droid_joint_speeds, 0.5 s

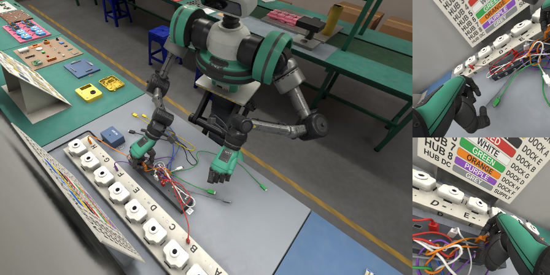R joints 39 12 -46 95 -4 -87 68, 560 -31 49, 13 9 -99, 93 -35 9, 0, tips 15 35 106, 19 54 111, 6 45 62, -10 43 55, -22 42 50. L joints 19 53 -20 129 32 -83 44, 454 238 99, 0 1 -100, -100 -6 0, 14, tips 17 -26 107, 17 -67 108, 6 -43 75, -10 -40 67, -21 -39 59. Torso joints 274. Base. Camera 860 415 796, -58 -34 -74, -56 83 6

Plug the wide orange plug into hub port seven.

[0.03, 0.05, 0.00, 0.06, 0.10, 0.02, -0.18, 0.99, 0.000, 0.000, 0.000, 0.000, 0.000, 0.000, 0.000, 0.000, 0.000, 0.000, 0.000, 0.000, 0.000, 0.000, 0.000, -0.01, 0.01, 0.00, 0.01, 0.00, 0.00, 0.00, 0.85, 0.000, 0.000, 0.000, 0.000, 0.000, 0.000, 0.000, 0.000, 0.000, 0.000, 0.000, 0.000, 0.000, 0.000, 0.000, 0.000, 0.000, 0.000, 0.000]
